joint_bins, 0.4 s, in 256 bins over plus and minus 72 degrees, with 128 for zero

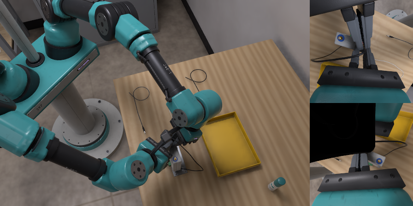R joints 1 53 84 -131 -49 58, 756 -41 147, 8 82 -57, 99 -10 0, 2. L joints -16 67 44 8 80 -103, 767 -5 131, -23 -41 -88, -87 49 0, 14. Camera 931 -278 939, -33 38 -87, 81 58 -6

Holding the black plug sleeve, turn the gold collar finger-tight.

128 128 128 128 128 128 1 126 109 171 127 73 188 60
